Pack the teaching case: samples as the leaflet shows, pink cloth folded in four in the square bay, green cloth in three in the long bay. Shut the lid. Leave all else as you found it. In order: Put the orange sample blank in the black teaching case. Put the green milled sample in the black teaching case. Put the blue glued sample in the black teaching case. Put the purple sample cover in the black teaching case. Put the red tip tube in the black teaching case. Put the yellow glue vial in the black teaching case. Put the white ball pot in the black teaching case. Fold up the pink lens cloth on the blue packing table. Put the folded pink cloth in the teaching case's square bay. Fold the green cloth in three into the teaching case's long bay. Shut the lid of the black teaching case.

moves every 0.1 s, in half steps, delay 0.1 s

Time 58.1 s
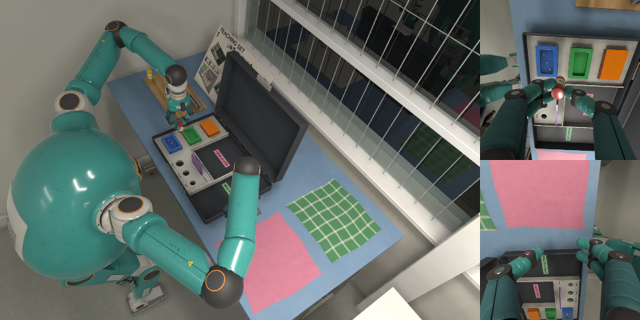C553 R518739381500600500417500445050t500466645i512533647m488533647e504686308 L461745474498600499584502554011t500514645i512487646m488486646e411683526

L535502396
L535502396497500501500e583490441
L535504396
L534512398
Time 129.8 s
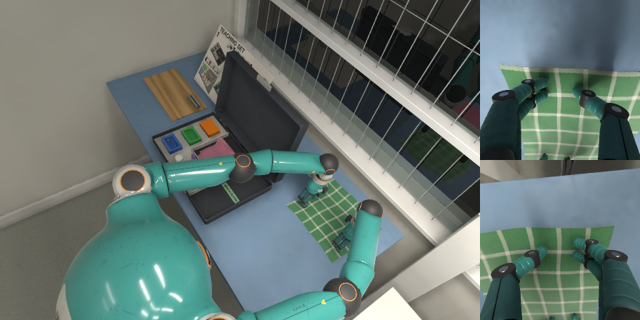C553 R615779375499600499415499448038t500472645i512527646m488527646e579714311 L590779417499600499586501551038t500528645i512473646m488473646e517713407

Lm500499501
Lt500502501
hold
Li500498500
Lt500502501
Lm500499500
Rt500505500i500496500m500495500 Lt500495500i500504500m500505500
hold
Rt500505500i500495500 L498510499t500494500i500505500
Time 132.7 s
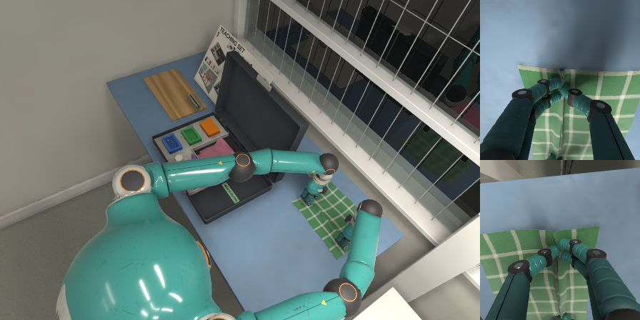C553 R615779375499600499414499448000t500491646i512505647m488507647e579714311 L590779417499600499586501551000t500508646i512494647m488495647e517713408

Rt500519491i500486493m500485493 Lm500515493
Lt500482491i500513494
R501508498 Lm500514493
hold
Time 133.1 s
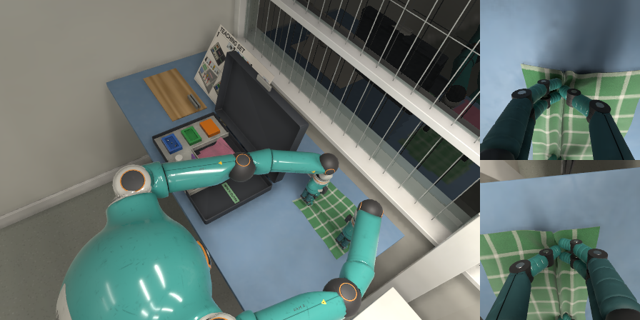C553 R615779375499600499415499448000t500493645i512506647m488505646e579714311 L590779417499600499586501551000t500507645i512495646m488496647e517713408

R501500498 L500502500
R501482498 L500484500
R501472498m500487494 L500472500
R501472498 L500472500
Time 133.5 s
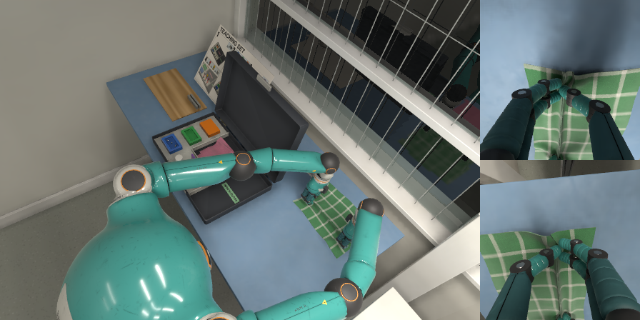C553 R615775375499600499414499448000t500494645i512506647m488504646e580712310 L590775417499600499586502551000t500507646i512495646m488496647e516711409

R499484497 L498484499
R500494500
R502500501 L499500502
hold
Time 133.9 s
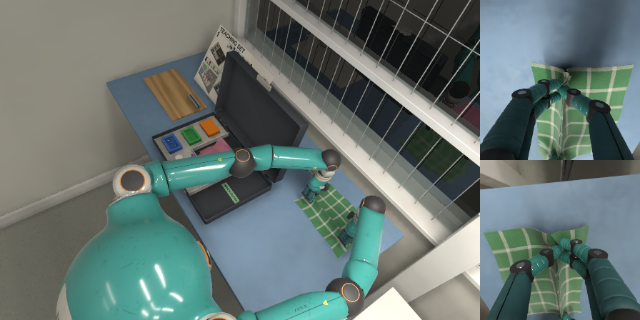C553 R615773375499600499414499448000t500494645i512506647m488504646e580711310 L590773417499600499586502551000t500507646i512495646m488496647e516710409

R500500500
hold
hold
hold
hold
hold
hold
hold
L500500500
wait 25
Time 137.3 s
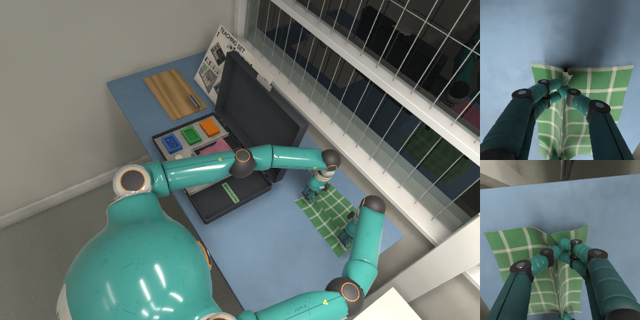C553 R615773375499600499414499448000t500494645i512506647m488504646e580711310 L590773417499600499586502551000t500507646i512495646m488496647e516710409

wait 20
R492476489 L494476490
R486452481 L487452479
R480432473 L481432472
R475426470 L478428465
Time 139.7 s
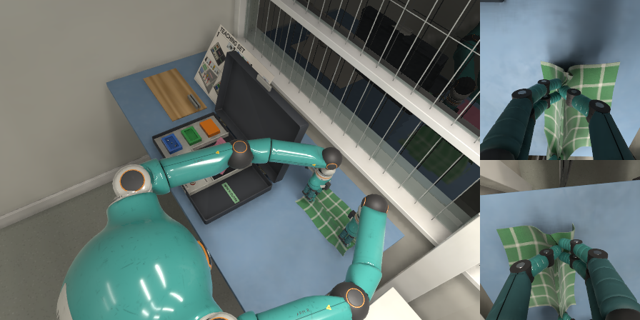C553 R612764372499600499414499448000t500494645i512506647m488504646e582707304 L587764413499600499586501551000t500507645i512495646m488496647e513704417

R473424467e508458456 L475422466
R467426468e505458455 L470426467
R455436470501506503500 L464434473501504498500
R443446475501512503500 L460446482502512496500
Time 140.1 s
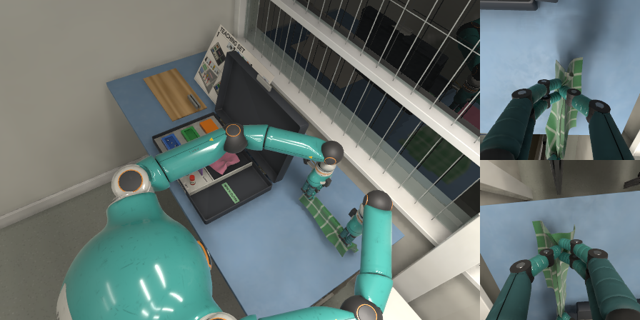C553 R604748365499600500413499450000t500494645i512506647m488504646e583699294 L580748406500600500587500550000t500507645i512495646m488496647e508694424

R433458477499520502500 L464458491502520496500
R422468480499528502500 L465468497505528496500
R414478482499532502500 L463478500505532496500
R409482486499532502500e498484478 L458482502505532496500
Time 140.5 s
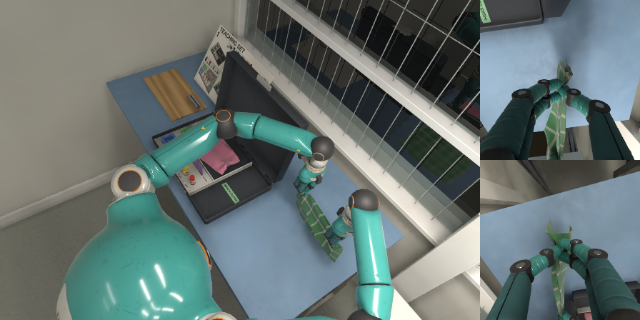C553 R590741360499600500406499465000t500494645i512506647m488504646e583696288 L573741405504600503594496535000t500507645i512495646m488496647e503689430

R406484489499532502500e497478489 L456484501505532496500
R404486493499532502500 L456484501507532495500
R404486495501532503500 L457486499507532495500
R405486498501532503500 L459486500508532498500
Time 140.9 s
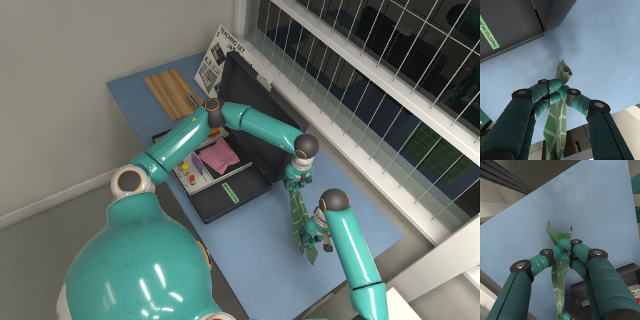C553 R569738358500600500401500488000t500494645i512506647m488504646e583692285 L564737405509599506599490511000t500507645i512495646m488496647e495686438

R407488503499532502500 L460488503508530498500
R407488511499532502500 L462488507508530498500
R411490520499532502500e490472547 L464490512508532498500
R415492526501532503500 L464492515509532496500
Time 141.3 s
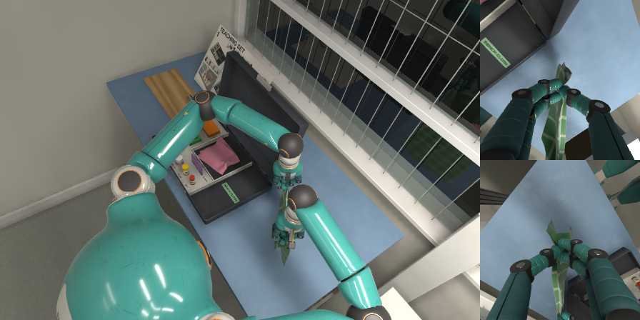C553 R549735359500600500401500513000t500494645i512506647m488504646e582689291 L555735406514599510598488486000t500507645i512495646m488496647e487684444

R416494532499534502500 L467494518511530497500
R419496540499534502500 L469496524510530499500
R423496549501532503500 L472498530510530499500
R426498555502532501500 L473498533512530500500
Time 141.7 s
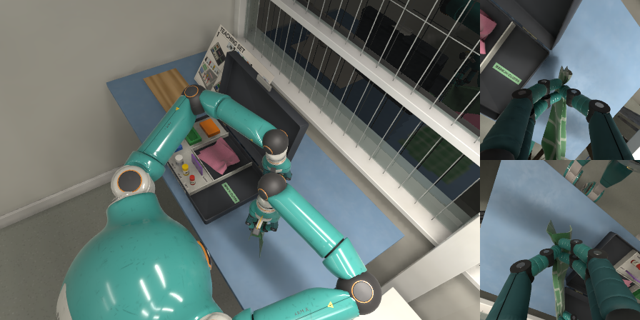C553 R528733368499600500408499540000t500494645i512506647m488504646e576682310 L547733412520597514591487459000t500507645i512495646m488495647e477684450

R429500562500532500500 L475498537510530503500
R432502565499532502500e452482579 L476500539507530504500
R435502569501530503500e445480575 L476502539507530504500
R435500572502530501500 L476502539509530505500
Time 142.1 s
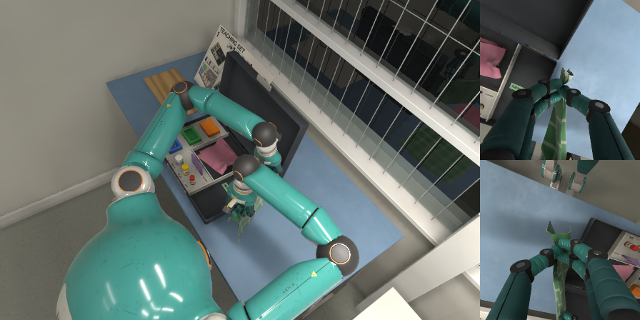C553 R513734383499600500420499561000t500494645i512506647m488503646e565678328 L542733420521596515579492439000t500507645i512495646m488495647e468684455

R435500572503532499500 L475502537508530507500
R438500571503532499500 L473502536506530506500
R442502568502528501500 L473502533506528506500
R449502563500526500500 L475502529507526504500
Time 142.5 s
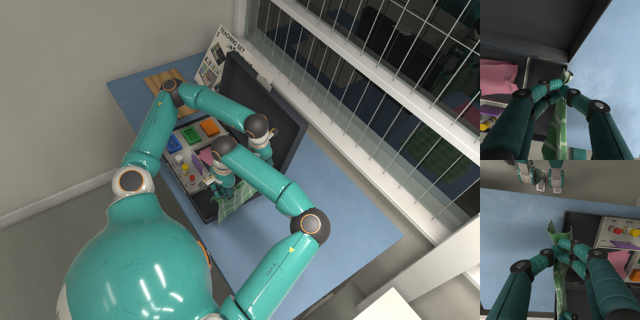C553 R499734398499600501437499578000t500494645i512506647m488503646e550677343 L536734428521597516563499422000t500507645i512495646m488495647e459685458

R462502548500520500500 L481500522505520503500
R476500530502512501500e469496519 L488500514504512502500
R490500515502506501500
R498500504
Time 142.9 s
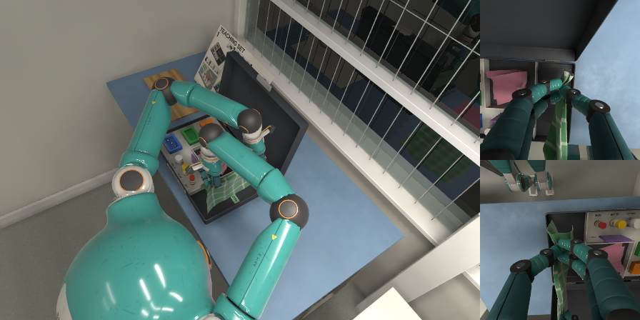C553 R493734406499600500446499584000t500494645i512506647m488503646e542677348 L533734432522596516555502416000t500507645i512495646m488495647e455685459

hold
hold
hold
hold
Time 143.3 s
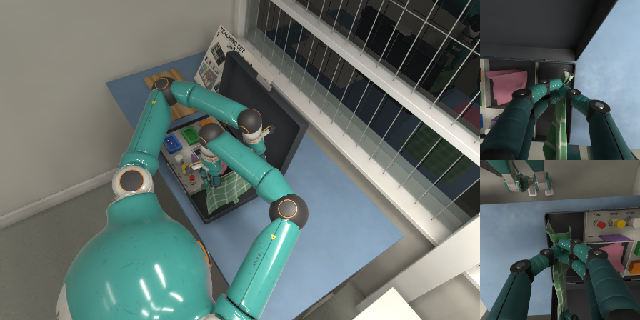C553 R493734406499600501446499584000t500494645i512506647m488503646e542677349 L533734432521596516555502416000t500507645i512495646m488495647e455685459

hold
hold
hold
hold
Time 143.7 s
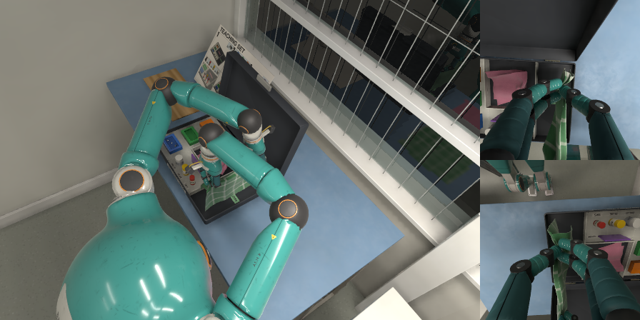C553 R493734406499600501446499584000t500494645i512506647m488503646e542677349 L533734432521596516555502416000t500507645i512495646m488495647e455685459

hold
hold
hold
hold
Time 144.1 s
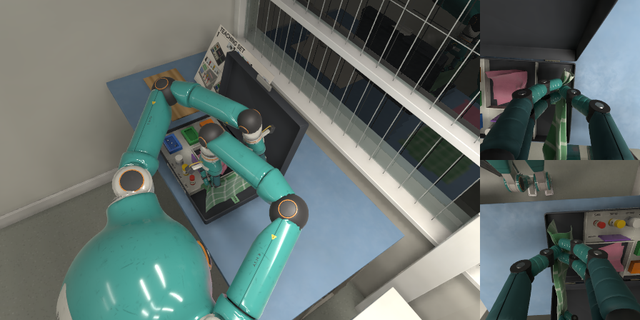C553 R493734406499600501446499584000t500494645i512506647m488503646e542677349 L533734431521596516555502416000t500507645i512495646m488495647e455685459

hold
hold
hold
hold
